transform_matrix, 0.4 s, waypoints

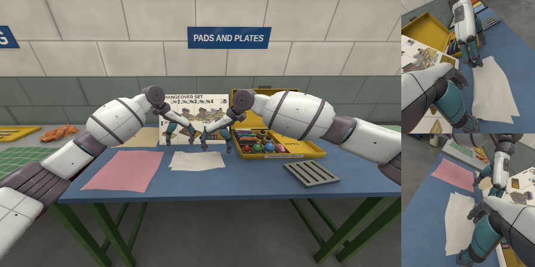R 780 -72 934, -6 -7 -100, 35 93 -9, 93, tips 21 1 153, 30 114 155, 6 114 154. L 838 104 935, -6 7 -100, -35 93 9, 93, tips 21 -1 153, 30 -114 155, 6 -115 155. Base. Camera 257 0 1301, 88 0 -48, 0 -100 0
right matrix: -0.934 0.353 -0.059 0.780 0.357 0.931 -0.074 -0.072 0.029 -0.090 -0.995 0.934; gripper: 0.093; thumb: 0.021 0.001 0.153; index: 0.030 0.114 0.155; middle: 0.006 0.114 0.154
left matrix: -0.936 -0.347 -0.056 0.838 -0.351 0.934 0.074 0.104 0.026 0.089 -0.996 0.935; gripper: 0.093; thumb: 0.021 -0.001 0.153; index: 0.030 -0.114 0.155; middle: 0.006 -0.115 0.155
base: 0.000 0.000 0.000

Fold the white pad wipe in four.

right matrix: -1.000 0.002 0.009 0.758 0.002 1.000 -0.017 -0.068 -0.009 -0.017 -1.000 0.938; gripper: 0.092; thumb: 0.021 0.002 0.153
left matrix: -1.000 0.006 0.009 0.832 0.006 1.000 0.019 0.098 -0.009 0.019 -1.000 0.941
